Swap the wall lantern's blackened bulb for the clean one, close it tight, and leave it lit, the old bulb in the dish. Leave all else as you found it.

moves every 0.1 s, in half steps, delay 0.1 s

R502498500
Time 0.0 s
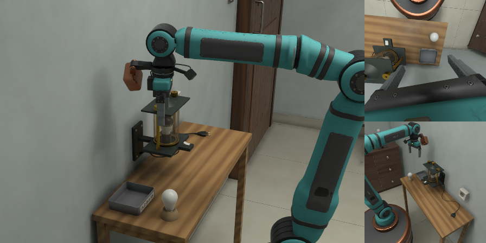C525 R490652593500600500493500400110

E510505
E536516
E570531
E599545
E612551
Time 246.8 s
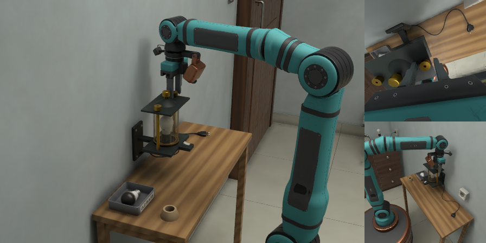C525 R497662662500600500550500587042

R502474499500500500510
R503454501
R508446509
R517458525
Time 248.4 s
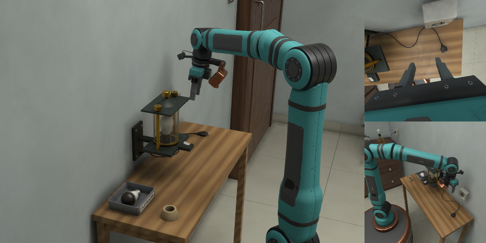C525 R517682705486599504529501596052

R537626577505484511500
R536628575505484511500
R533622570504484509500
R530612563504486509500
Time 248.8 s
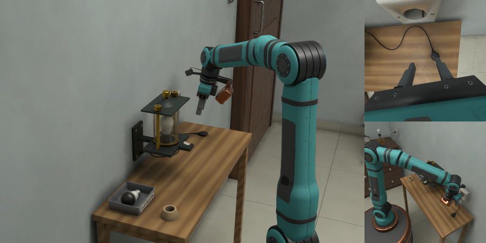C525 R523703718479598504520501598052

R523592547503488507500
R515568530503490506500
R508538513
hold
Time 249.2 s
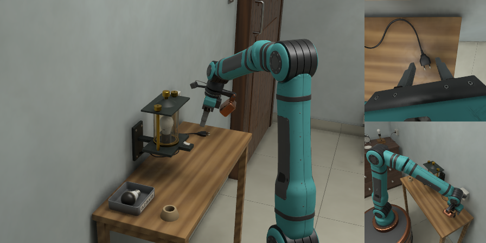C525 R526719726475597503513500599052

hold
R502498500
hold
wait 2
R505520491499490488500
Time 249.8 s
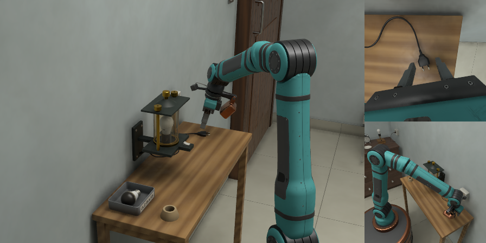C525 R526720727475597503512500599052

R506542485497482478500
R506556483497482476500
R503552490
R502532494
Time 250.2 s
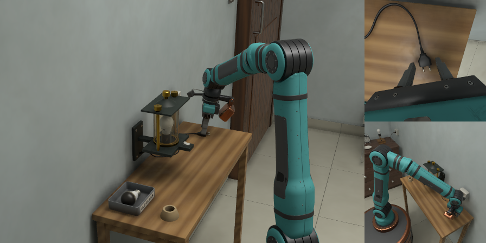C525 R527727725484599501504500600052

R502516498
hold
hold
hold
R502496498500500500477
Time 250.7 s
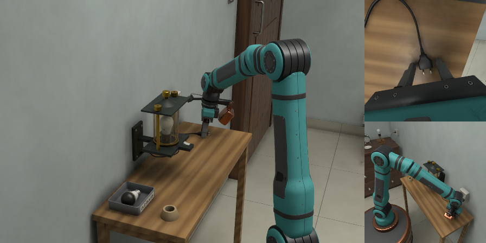C525 R527730725486599500503500600052

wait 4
R502498498500500500494
hold
hold
R500492498500456500500
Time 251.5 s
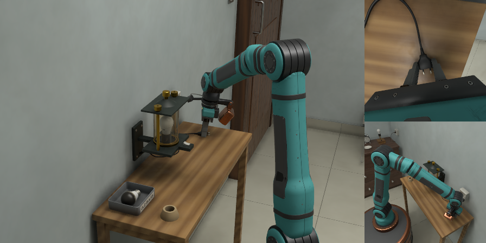C525 R527730725486599500503500600033

R500486498500412500500
R502484498500376500500
R502488500500366500500
R504494499500364500500
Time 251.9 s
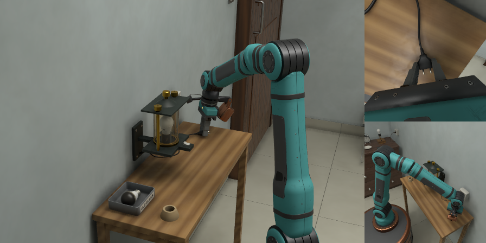C525 R527729725487599495466500594033

R502500501502364501500
R504504501501366501500
R504508499500374503500
R504508500498410501500
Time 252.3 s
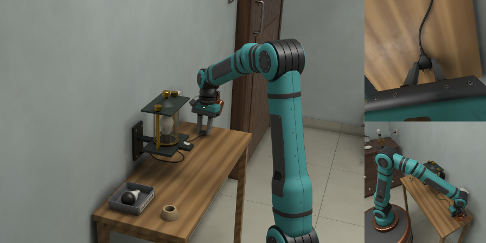C525 R527729725494599488409500543033

hold
R502500500500484500500
R502498498
hold
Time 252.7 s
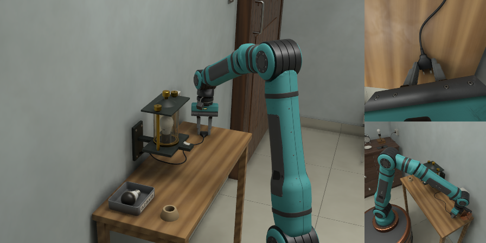C525 R528730725499599486400500504033

hold
R502498498500498500517
hold
hold
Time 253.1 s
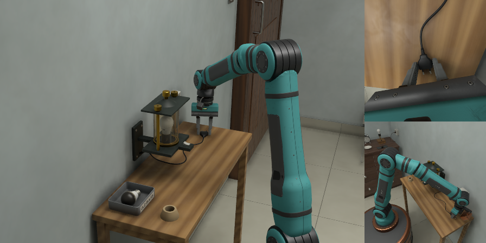C525 R528730725499599486400500504048

hold
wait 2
R500476500504500500500
R500460500508500500500
R500456496522500499500
